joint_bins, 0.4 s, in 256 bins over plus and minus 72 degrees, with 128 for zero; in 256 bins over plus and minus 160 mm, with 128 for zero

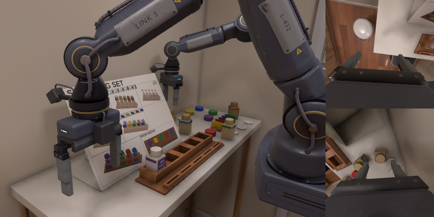R joints 0 57 21 63 -39 72 -37, 605 -120 133, -1 0 -100, 91 -41 0, 66. L joints 8 28 -42 87 4 57 -46, 398 515 158, 0 0 -100, 0 -100 0, 110. Torso joints 579. Base. Camera 59 808 427, 51 -81 -29, -84 -54 3

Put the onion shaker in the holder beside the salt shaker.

129 130 127 127 128 127 127 152 128 128 128 128 128 128 128 255 128 128 128 128
